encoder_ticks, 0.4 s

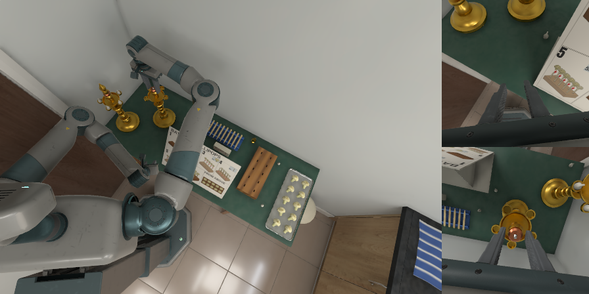R joints 95 25 -93 80 94 -90 -97, 696 -141 328, 0 0 -100, 48 88 0, 44. L joints 73 -11 -124 120 43 -98 146, 370 -88 86, 50 4 -87, 8 -100 0, 39. Torso joints 842. Base. Camera 51 -370 1227, 33 -10 -94, -6 -99 9
3123,2338,993,2959,3118,1023,947,44,2884,1921,643,3408,2532,928,3706,39,842,0,0,2048

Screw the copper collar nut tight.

3107,2338,1012,2961,3100,1014,257,44,2879,1921,636,3402,2526,932,3706,39,848,0,0,2048
